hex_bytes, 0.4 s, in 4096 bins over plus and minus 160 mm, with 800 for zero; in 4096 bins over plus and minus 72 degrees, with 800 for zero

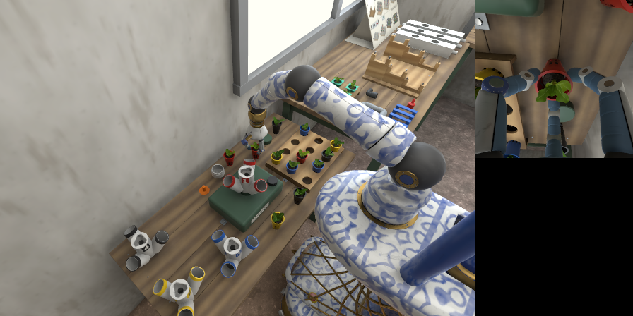R 60 915 825, 1 100 0, -39 0 92, 41, tips 0 -28 147, 25 15 147, -25 15 147. Base. Camera 980, -2 77 64, 100 3 0

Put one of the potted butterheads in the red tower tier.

8008007C3800800800D278008437E97AF7D37E48567D07DD800800800
